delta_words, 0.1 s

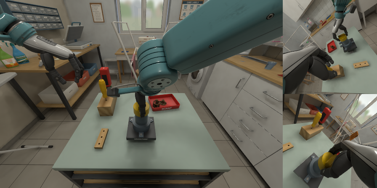R 0 260 280, -1 100 -1, -10 1 99, 52, tips 15 13 124, 24 80 126, 6 80 125. L -251 161 319, 0 100 0, -91 0 -42, 25, tips 15 -27 125, 24 -67 125, 6 -66 125. Base. Head 0 35. Camera 1284, 0 57 82, 100 0 0

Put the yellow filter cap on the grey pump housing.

R right 1 up 1 cw 27 tipright 1 close 15t503540489i498479496m499479494 L right 0 open 1t500500500i500500500m500500500 B500500500
